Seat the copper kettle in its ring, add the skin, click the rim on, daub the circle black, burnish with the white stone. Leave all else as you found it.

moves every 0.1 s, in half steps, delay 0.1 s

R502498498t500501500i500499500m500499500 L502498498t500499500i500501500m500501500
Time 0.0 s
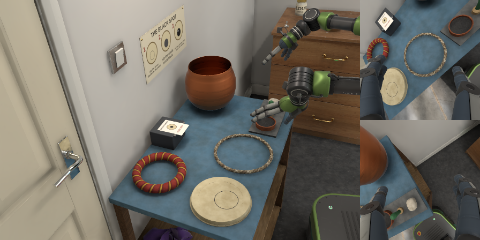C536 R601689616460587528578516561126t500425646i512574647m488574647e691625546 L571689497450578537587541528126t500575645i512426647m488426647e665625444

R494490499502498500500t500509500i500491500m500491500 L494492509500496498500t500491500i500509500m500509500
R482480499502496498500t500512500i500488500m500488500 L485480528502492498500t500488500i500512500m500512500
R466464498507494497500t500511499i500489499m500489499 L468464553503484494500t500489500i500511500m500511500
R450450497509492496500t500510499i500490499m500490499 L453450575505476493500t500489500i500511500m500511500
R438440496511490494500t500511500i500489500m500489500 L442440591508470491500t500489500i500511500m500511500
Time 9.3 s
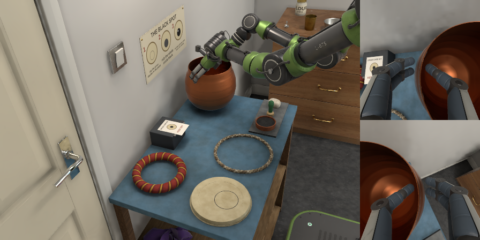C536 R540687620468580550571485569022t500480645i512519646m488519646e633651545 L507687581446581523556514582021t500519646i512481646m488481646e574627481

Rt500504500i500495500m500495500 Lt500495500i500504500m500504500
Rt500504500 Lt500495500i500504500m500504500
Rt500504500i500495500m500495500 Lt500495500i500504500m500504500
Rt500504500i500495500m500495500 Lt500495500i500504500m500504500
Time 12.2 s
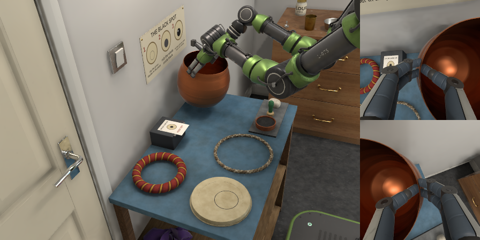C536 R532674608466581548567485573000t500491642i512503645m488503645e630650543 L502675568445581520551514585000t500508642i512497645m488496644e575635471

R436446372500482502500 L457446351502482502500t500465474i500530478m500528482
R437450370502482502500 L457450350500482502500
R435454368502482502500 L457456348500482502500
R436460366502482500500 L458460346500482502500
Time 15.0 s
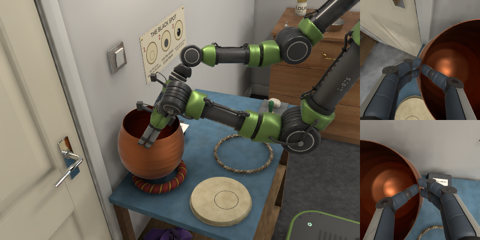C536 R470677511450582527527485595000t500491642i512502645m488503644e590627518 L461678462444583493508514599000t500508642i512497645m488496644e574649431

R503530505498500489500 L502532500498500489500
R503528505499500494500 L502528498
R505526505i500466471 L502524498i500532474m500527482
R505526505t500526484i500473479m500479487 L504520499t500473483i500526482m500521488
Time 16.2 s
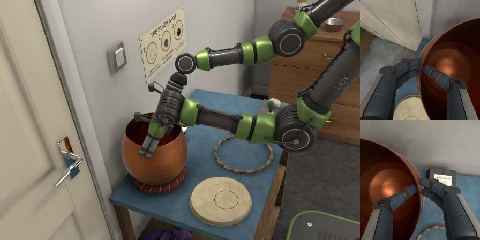C536 R469687512456586526526484595005t500485642i512507645m488509645e584621518 L460687462450586492509515598006t500514643i512492645m488491645e571648431

hold
hold
R502498500t500501500 Lt500499500
Rt500503500
Rt500504500
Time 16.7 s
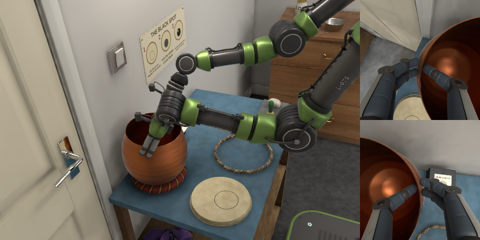C536 R470687511456586526526484595005t500486642i512508645m488509645e584621518 L461687462450586492509515598006t500514643i512491645m488491645e571648431

Rt500504499m500499500
Rt500504499
hold
R506498503t500504499 L504496503t500499499
R505496505m500498500 L503496505
hold
Rt500504498m500497499
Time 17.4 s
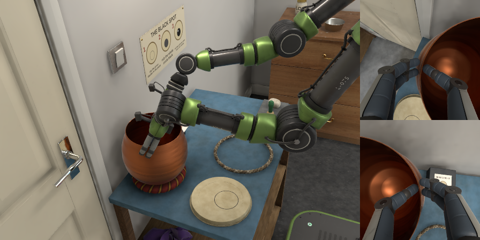C536 R470687511456586526526484595003t500488643i512508645m488509645e584621518 L461687462450586492509515598006t500514642i512491645m488491645e571648431

Rt500505498
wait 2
R512496502498500500500 L512496500
R520492502498500498500t500497502i500500502m500502501 L520492500500500498500t500507504i500501502m500500502
R522482502t500495502i500499502m500503501 L522482500i500502502m500501502
R518472501t500495502i500498501 L516472501499500496500t500506503i500503501m500502501
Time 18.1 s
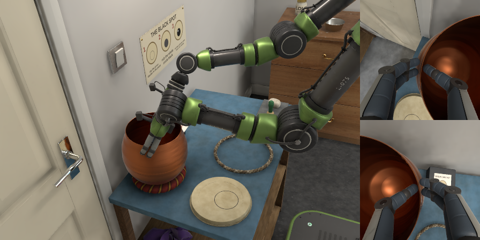C536 R471687512457587525526485595005t500487644i512508646m488509645e585622518 L462687462450586492509515598009t500517644i512491646m488490646e572648431

R508470501499500496500t500498501 L506470501499500494500i500505500m500505500
R500474500498500491500t500517493i500488494m500488495 L500474500498500491500t500499500i500501500m500501500
R496478499498500487500t500533481i500476486m500474487 L494478499498500489500t500481492i500514493m500512494
R494482499498500487500t500540469i500470479m500468480 L494482499498500489500t500464480i500527484m500525485
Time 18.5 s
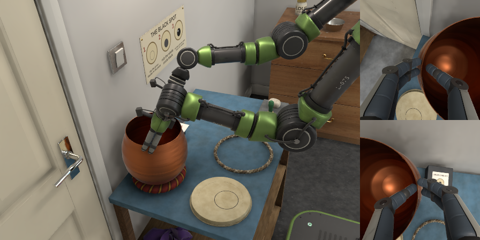C536 R472683512459588525525485596000t500489644i512503644m488505644e586624519 L463683462453588491510515598008t500519645i512494647m488494646e571648431

R498482502t500536471m500476484 L498488500498500491500t500460470i500533477m500532478
Rt500536472i500471480m500475484 Lt500464473i500529479m500528481
Rt500536473 L504486501i500529479
hold
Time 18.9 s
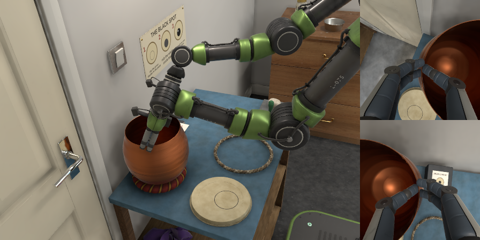C536 R471682512464590524524484596000t500490642i512502644m488502642e583619519 L462682462458590490511516598000t500511642i512500644m488499643e568646432

Lt500464473
hold
L502492500502500500500
R498496500500500500500 L498498498
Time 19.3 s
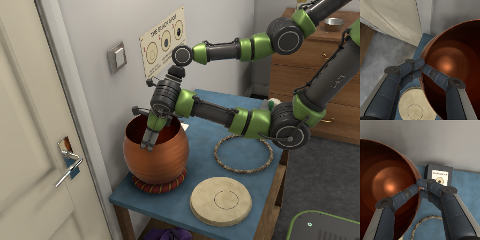C536 R471682511464590525524484596000t500490642i512502644m488502642e583619518 L462682462458590490511516598000t500511642i512500644m488499643e567646432

R496500497t500528482i500477486m500480489 L496502497500500498500t500471481i500522486m500521487
R496500497498500500500t500511495i500492496m500493497 Lt500489495i500508496m500508496
R500498498t500499500i500501500m500501500 L500498498t500501500i500499500m500499500
Rt500498500i500502500m500502500 Lt500502500i500498500m500498500
